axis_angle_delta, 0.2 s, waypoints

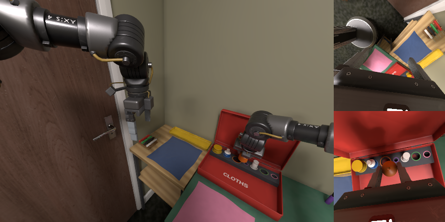R 693 -268 127, 52 -23 -82, -41 -91 0, 41. L 484 191 363, 0 0 -100, 100 0 0, 110. Base. Camera 140 21 613, 87 20 -45, 22 -98 0

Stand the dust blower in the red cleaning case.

right position: 1.7 1.3 -2.2; rotation: -0.04 0.06 -1.00 1.4; gripper: 3.7
left position: -0.1 -0.1 0.0
base: 0.0 0.0 0.0
